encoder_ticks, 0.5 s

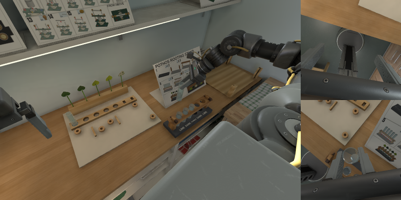R joints 97 93 -102 103 -55 18 -120, 439 -540 1144, 42 41 -81, 69 -72 0, 31. L joints 145 12 -113 121 -51 41 -157, 380 75 1348, 0 0 -100, 0 -100 0, 110. Torso joints 919. Base. Head -40 46. Camera 112 -52 1616, 53 -45 -72, -64 -77 0
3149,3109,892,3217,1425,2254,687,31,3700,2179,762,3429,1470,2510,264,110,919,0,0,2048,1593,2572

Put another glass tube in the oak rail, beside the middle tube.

3180,3176,822,3047,1365,2370,440,22,3698,2179,761,3429,1471,2507,264,110,921,0,0,2048,1593,2572
